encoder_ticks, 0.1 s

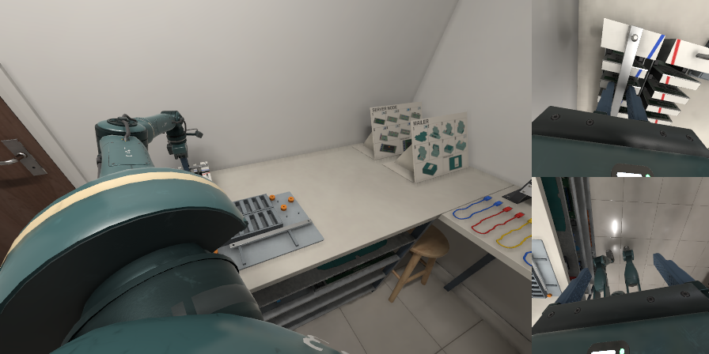R joints 114 37 -90 107 -68 98 -108, 397 -124 312, 0 0 -100, 0 -100 0, 110. L joints 70 95 -88 39 -74 80 -72, 183 800 118, 0 0 -100, -25 -97 0, 23. Torso joints 394. Base. Head 54 36. Camera 81 70 538, 48 65 -59, 81 -59 0
3340,2469,1023,3270,1278,3159,818,110,2842,3133,1042,2493,1203,2958,1224,23,394,0,0,2048,2662,2458

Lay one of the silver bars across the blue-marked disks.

3341,2470,1023,3271,1278,3159,818,110,2852,3155,1094,2530,1151,2992,1250,23,394,0,0,2048,2660,2458
